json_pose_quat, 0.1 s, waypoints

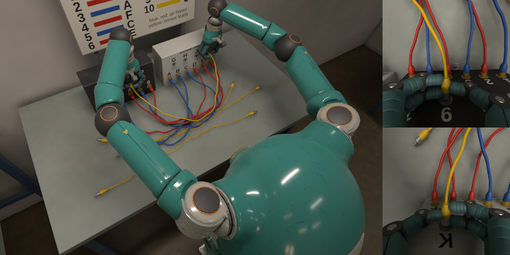R 657 -206 107, 6 1 -100, -6 100 1, 6, tips 0 -13 129, 12 11 130, -12 10 131. L 661 171 107, 6 1 -100, 9 100 1, 6, tips 0 11 128, 12 -11 130, -12 -12 130. Base. Camera -42 353 850, 46 -32 -83, -53 -85 3
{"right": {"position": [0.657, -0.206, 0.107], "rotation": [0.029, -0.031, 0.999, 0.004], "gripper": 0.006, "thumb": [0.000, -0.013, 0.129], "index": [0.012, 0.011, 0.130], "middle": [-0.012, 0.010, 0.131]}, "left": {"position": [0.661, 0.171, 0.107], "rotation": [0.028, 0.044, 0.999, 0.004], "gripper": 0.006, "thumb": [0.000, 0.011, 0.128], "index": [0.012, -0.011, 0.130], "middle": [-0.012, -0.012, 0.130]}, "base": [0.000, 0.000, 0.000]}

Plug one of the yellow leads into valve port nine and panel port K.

{"right": {"position": [0.666, -0.206, 0.106], "rotation": [0.031, -0.030, 0.999, 0.004], "gripper": 0.000, "thumb": [0.000, 0.006, 0.116], "index": [0.012, -0.005, 0.121], "middle": [-0.012, -0.006, 0.121]}, "left": {"position": [0.669, 0.171, 0.106], "rotation": [0.029, 0.043, 0.999, 0.004], "gripper": 0.000, "thumb": [0.000, -0.005, 0.116], "index": [0.012, 0.004, 0.121], "middle": [-0.012, 0.004, 0.121]}}
